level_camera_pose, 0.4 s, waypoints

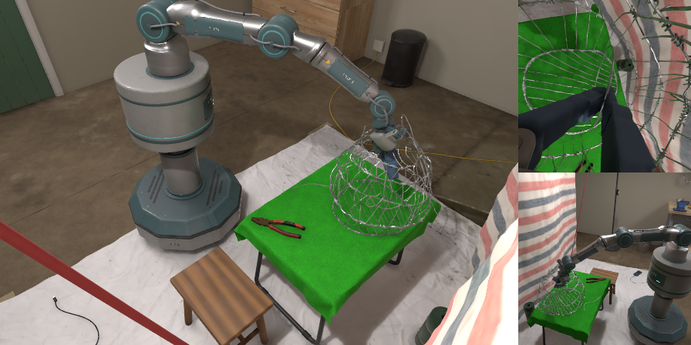R 445 815 889, 27 91 -32, 8 -35 -93, 0. Camera 1394, 0 67 74, 100 0 0
R611704472527591468508465407000

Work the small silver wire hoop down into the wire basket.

R611704472527591468508465407066
